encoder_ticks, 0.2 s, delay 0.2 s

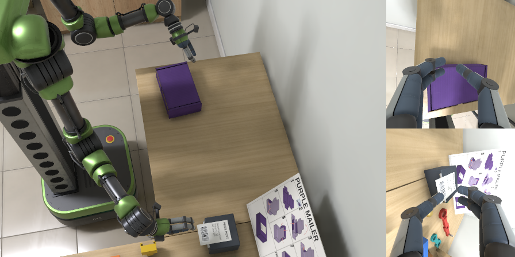R joints 68 7 93 20 -91 -62, 403 -625 918, 88 -5 -47, 47 -5 88, 26, tips 0 -22 145, 12 21 146, -12 21 146. L joints -2 8 98 55 -82 87, 591 81 936, 38 -26 -89, -4 -96 26, 20, tips 0 19 145, 12 -18 147, -12 -18 146. Torso joints 688. Base. Camera 285 -1038 2434, 13 46 -88, 97 -24 2
2825,2126,3111,2278,1010,1340,26,0,-22,145,12,21,146,-12,21,146,2028,2136,3157,2672,1117,3042,20,0,19,145,12,-18,147,-12,-18,146,688,0,0,2048

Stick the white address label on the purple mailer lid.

2847,2139,3096,2277,1015,1318,26,0,-22,146,12,21,146,-12,21,146,2028,2137,3157,2672,1118,3042,20,0,18,146,12,-18,147,-12,-19,147,688,0,0,2048
